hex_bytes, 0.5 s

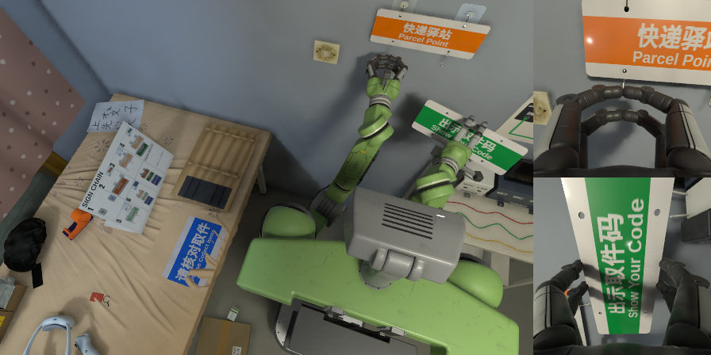R 520 855 511, 61 30 74, -19 95 -23, 104, tips 18 -61 148, 18 59 147, -18 59 147, -18 -60 147. L 314 769 748, 26 -8 96, 96 -4 -26, 0, tips 18 7 130, 18 -6 130, -18 -5 130, -18 6 130. Base. Camera 1416, -6 90 43, 100 7 0

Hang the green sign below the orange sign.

8008008008008008004B88008008008008008008008008008008008007BD8018447ECAB07BBFFF800800800800800800800800800800800800800800800
